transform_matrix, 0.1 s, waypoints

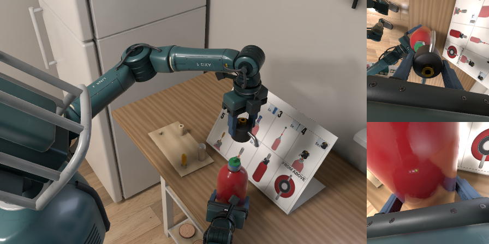R 536 190 64, 47 82 -32, 87 -50 1, 91. L 550 207 352, 0 -2 -100, 96 29 -1, 56. Base. Camera 210 -507 1075, 18 72 -67, 97 -24 0
right matrix: 0.157 0.866 0.474 0.536 0.282 -0.499 0.819 0.190 0.946 0.005 -0.323 0.064; gripper: 0.091
left matrix: -0.288 0.958 0.000 0.550 0.957 0.288 -0.021 0.207 -0.020 -0.006 -1.000 0.352; gripper: 0.056
base: 0.000 0.000 0.000

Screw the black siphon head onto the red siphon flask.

right matrix: 0.155 0.867 0.473 0.536 0.281 -0.498 0.820 0.190 0.947 0.005 -0.321 0.065; gripper: 0.080
left matrix: -0.446 0.895 0.004 0.566 0.895 0.446 -0.026 0.164 -0.025 -0.008 -1.000 0.315; gripper: 0.044
